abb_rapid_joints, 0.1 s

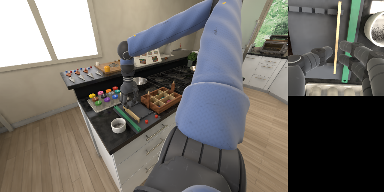R joints -2 124 -5 127 -63 22 60, 499 -565 96, 0 0 -100, 32 95 0, 12, tips 0 -19 176, 15 16 178, -15 16 178. Torso joints 625. Base. Head -59 31. Camera 101 -85 543, 44 -73 -52, -86 -52 0
MoveAbsJ [-2.0,123.8,-5.3,127.2,-62.6,21.8,60.4], vmax, fine, tool0;
g_MoveTo 12.5;
Set_thumb [0.0,-18.6,176.3];
Set_index [15.2,16.4,178.0];
Set_middle [-15.2,16.4,178.1];
Set_torso [624.8];
Set_base [0.0,0.0,0.0];
Set_head [-58.9,31.1];

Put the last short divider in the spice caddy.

MoveAbsJ [-3.3,121.2,-4.8,127.6,-63.2,19.0,60.7], vmax, fine, tool0;
g_MoveTo 12.8;
Set_thumb [0.0,-18.3,176.3];
Set_index [15.2,15.9,177.9];
Set_middle [-15.2,15.9,177.9];
Set_torso [625.7];
Set_base [0.0,-0.1,0.0];
